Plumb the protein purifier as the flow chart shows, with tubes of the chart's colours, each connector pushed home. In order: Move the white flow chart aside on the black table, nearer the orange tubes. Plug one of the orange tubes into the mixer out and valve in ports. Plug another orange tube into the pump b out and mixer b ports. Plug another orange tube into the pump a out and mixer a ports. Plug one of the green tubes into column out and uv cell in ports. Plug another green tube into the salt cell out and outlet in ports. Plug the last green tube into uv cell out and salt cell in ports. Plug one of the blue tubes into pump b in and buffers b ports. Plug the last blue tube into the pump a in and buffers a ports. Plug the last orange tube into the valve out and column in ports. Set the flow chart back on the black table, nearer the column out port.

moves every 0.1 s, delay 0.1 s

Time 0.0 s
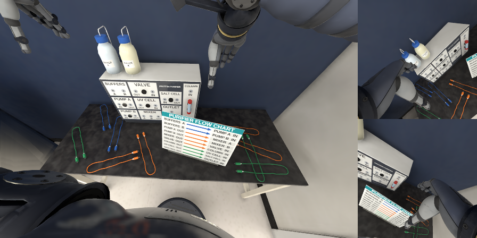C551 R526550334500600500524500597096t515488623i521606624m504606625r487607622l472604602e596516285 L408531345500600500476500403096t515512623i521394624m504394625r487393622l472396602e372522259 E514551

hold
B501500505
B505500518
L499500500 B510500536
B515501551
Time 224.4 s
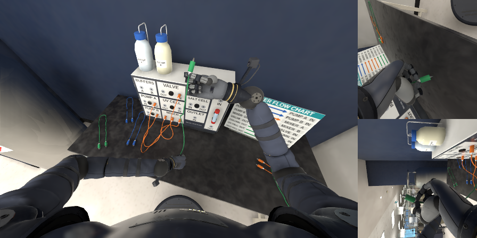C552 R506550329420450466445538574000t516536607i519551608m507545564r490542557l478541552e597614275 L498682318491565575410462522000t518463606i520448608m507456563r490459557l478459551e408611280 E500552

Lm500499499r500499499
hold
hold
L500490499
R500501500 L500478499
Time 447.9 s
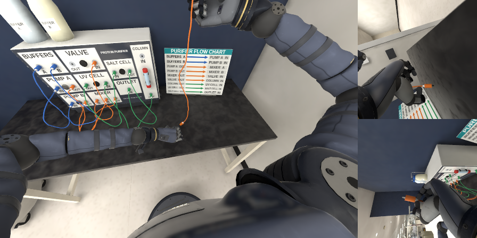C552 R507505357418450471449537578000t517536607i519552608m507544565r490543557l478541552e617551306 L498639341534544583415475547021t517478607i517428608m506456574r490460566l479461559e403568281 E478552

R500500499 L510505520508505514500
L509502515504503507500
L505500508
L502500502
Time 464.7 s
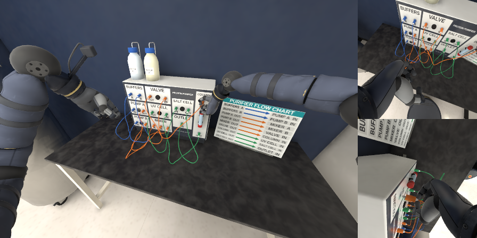C535 R527577390432535564529593480000t517536606i519552608m507544564r490543558l478541552e593528297 L449559335562576482533454417021t516478606i517428607m506457574r490460566l478461560e385572291 E504534

L502495493492500500500e501488503
Le501495502
L501499500
hold
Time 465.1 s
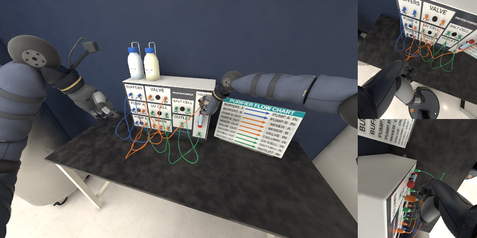C535 R527577390432535564529593480000t517536606i519552608m507544564r490543558l478541552e593528297 L449558333562575477533448421021t516478606i517428607m506457574r490460566l478461560e385569291 E504534

L500499500
hold
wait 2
R501501501
R501501503
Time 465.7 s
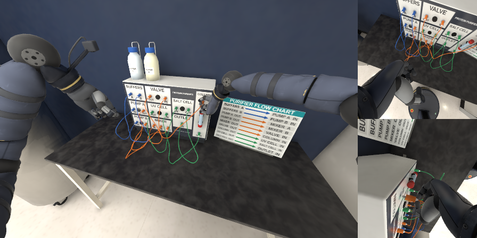C535 R527577391432535564529593480000t517536606i519552608m507544564r490543558l478541552e593528297 L449558333562575477533448421021t516478606i517428607m506457574r490460566l478461560e385569291 E504534

R501501504
R501500504
R501500503
R502498501
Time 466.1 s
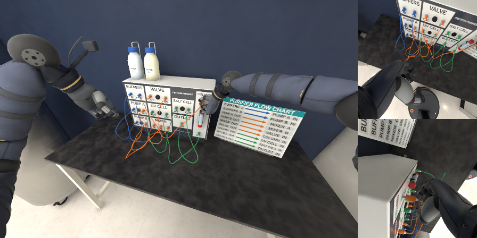C535 R527577392432535564529593480000t517536606i519552608m507544564r490543558l478541552e592529298 L449558333562575477533448421021t516478606i517428607m506457574r490460566l478461560e385569291 E504534

R503497501
R504497500t501505498
R504497500t501506497i501494496m500501499r500500499l500500499
R504497502t502507497i502493496
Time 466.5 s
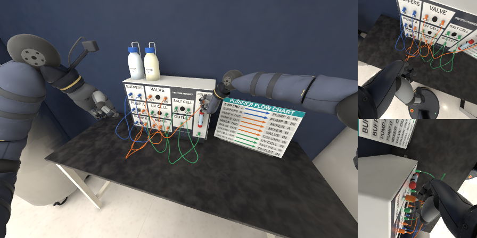C535 R528576392432535564529593480000t516536606i519552608m507544564r490543557l478541552e593528298 L449558333562575477533448421021t516478606i517428607m506457574r490460566l478461560e385569291 E504534

R504499505t502508497
R505500511i501492495m500500499r499501499
R508500518t502508497
R508499519t502507497
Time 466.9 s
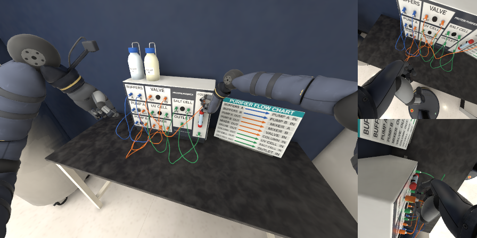C535 R530575395432535564529593480000t516540605i522548606m507545562r490543556l478541551e592530300 L449557334562575477533449421021t516478606i517428607m506457574r490460566l478461560e385569293 E504534

R505502512i499495497
R502501504t502506497i499494497
R499500497
R496501494t503507497
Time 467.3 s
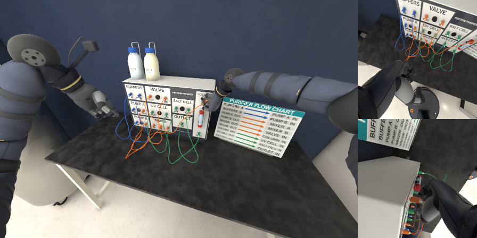C535 R530575396432535564529594480000t515540606i520549607m507545561r489543556l478541551e591530300 L449558333562575477533448421021t516478606i517428607m506457574r490460566l478461560e385569292 E504534

R494502492t503508496m500500502
R496501494
R498500497i501493495
hold
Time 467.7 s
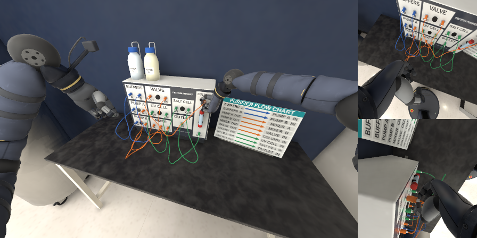C535 R529576393432535564529593480000t515540606i520549607m507545562r489543556l478541551e593529298 L449558333562575477533448421021t516478606i517428607m506457574r490460566l478461560e385569291 E504534

Ri501493495
hold
hold
hold
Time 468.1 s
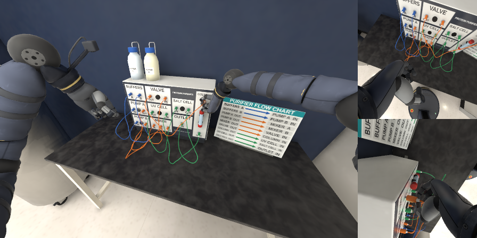C535 R529576393432535564529593480000t516540606i521549607m507545562r489543556l478541551e592529298 L449558333562575477533448421021t516478606i517428607m506457574r490460566l478461560e385569291 E504534

R500499500
hold
hold
R503497499
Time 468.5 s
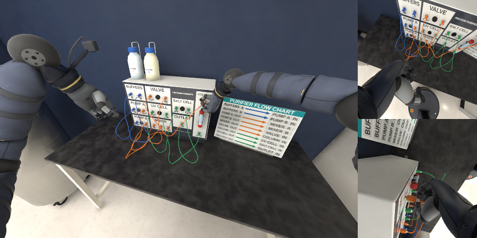C535 R529576393432535564529593480000t516540606i521549607m507545562r489543556l478541551e592529298 L449558333562575477533448421021t516478606i517428607m506457574r490460566l478461560e385569291 E504534

R505495497e503494496
hold
Rt503506497i500494496
Rt503504499i500496498
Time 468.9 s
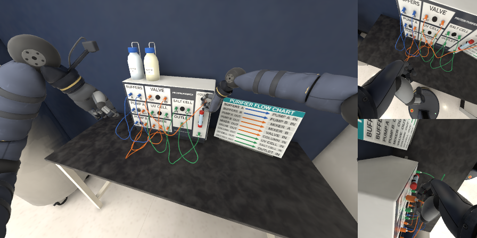C535 R530574392432535564529594480000t516540606i521549607m507545563r489543556l478541551e593528297 L449558333562575477533448421021t516478606i517428607m506457574r490460566l478461560e385569291 E504534

Rt502503499m500500501r500499500
Rm500500502r500499501l501500501
hold
hold
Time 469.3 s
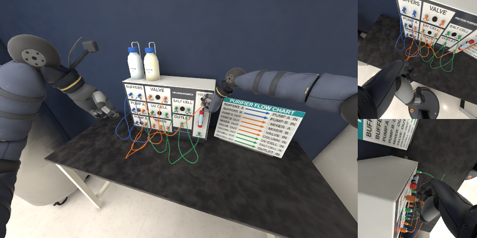C535 R530574392432535564529593480000t516540606i521549607m507545564r490542557l478541552e593528297 L449558333562575477533448421021t516478606i517428607m506457574r490460566l478461560e385569291 E504534

Rm500499501
hold
hold
hold
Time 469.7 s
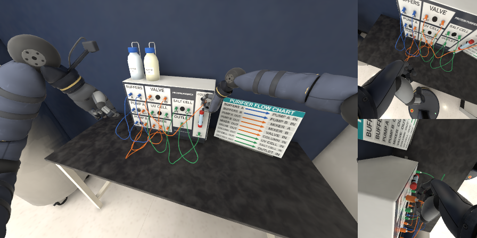C535 R530574392432535564529593480000t516540606i521549607m507544565r490542557l478541552e593528297 L449558333562575477533448421021t516478606i517428607m506457574r490460566l478461560e385569291 E504534

R500500501t502503499i499497498m500500501r500500501l500500501
R499501501t502497500i499503499m500500504r500500502
R498502501t501490500i498512500m500499507r500498506l501498505
R498503502t501488500i498518501m500499508r500499504l500499503
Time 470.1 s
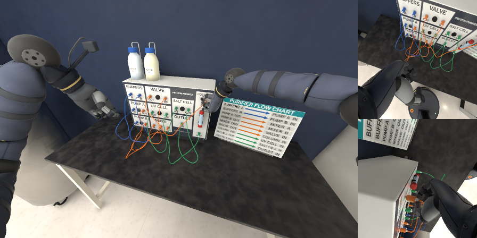C535 R529575392432535564529593480000t517536606i520553607m507544568r490542560l478541554e593528298 L449558333562575477533448421021t516478606i517428607m506457574r490460566l478461560e385569291 E504534

R499502502t500489500i497515501m499500507
R499502502500501500500t500495500m499501505r500500502l500500502
R500501502501504499500i499502500
R501500502503507498500r500500502
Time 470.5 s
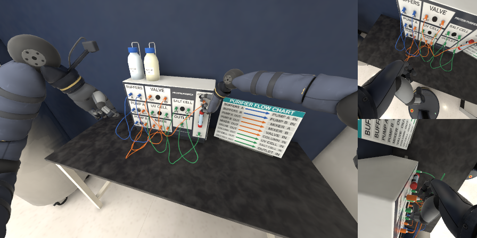C535 R529576393434535566529593479015t517526606i517568608m506544575r490541564l478540558e592528298 L449558333562575477533448421021t516478606i517428607m506457574r490460566l478461560e385569291 E504534

R502499501504510498500r500500502l501500501
R502499501504512498500
R503499501504513497500r500499501l500500501
R503499501504513497500m501500501r500499501l500499501
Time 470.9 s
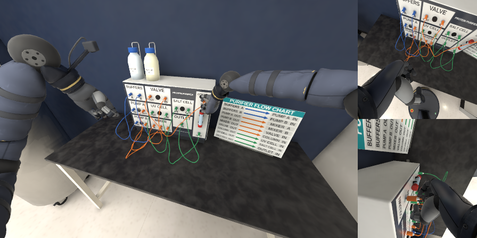C535 R530575394447533578529594480015t517526606i517568608m506544575r490541566l479540559e589521296 L449558333562575477533448421021t516478606i517428607m506457574r490460566l478461560e385569291 E504534

R502499501504513497500e490490499
R502499501504513497500m500499500e492495501
Rm500499500
R501500501501503499500
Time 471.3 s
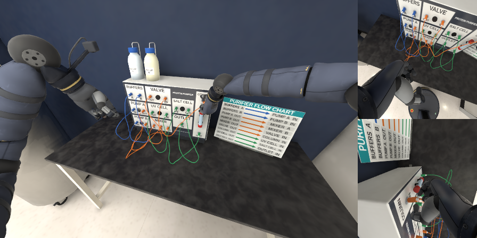C535 R532575394461531587530593480014t517526606i517568608m506543575r490540566l478539559e586518296 L449558333562575477533448421021t516478606i517428607m506457574r490460566l478461560e385569291 E504534

hold
hold
R500500502501504500500t500501500m499500500
R501500503502507499500t500503500i500497499m500500499r500500499e493499502
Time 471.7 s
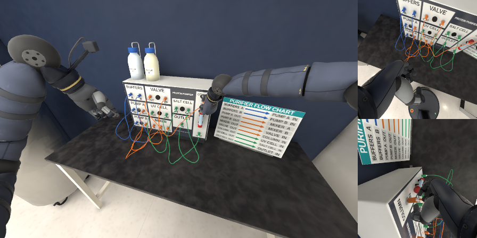C535 R532575394464530588529593480014t517526606i517568608m506543575r490540566l478539559e585518296 L449558333562575477533448421021t516478606i517428607m506457574r490460566l478461560e385569291 E504534

R501499503503509498500t500502500i500498500r500501500e494502504
R501499503503510497500t500502499i500497499r500500499e494505505
R502500503503511497500t500501500i500499500m500500501r500500501e492505506
R502501503503511498500t500501499i500497499r500500499e493506506
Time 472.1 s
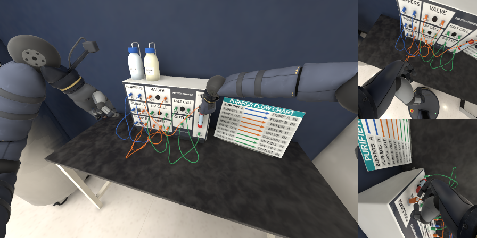C535 R533575395478527594530593480010t517529606i518565607m507543573r490540566l478539559e582519297 L449558333562575477533448421021t516478606i517428607m506457574r490460566l478461560e385569291 E504534

R501500502502507499500t500499500i500500501r500500501
Ri500501500
Rt500499501m500501501
Rm500501502
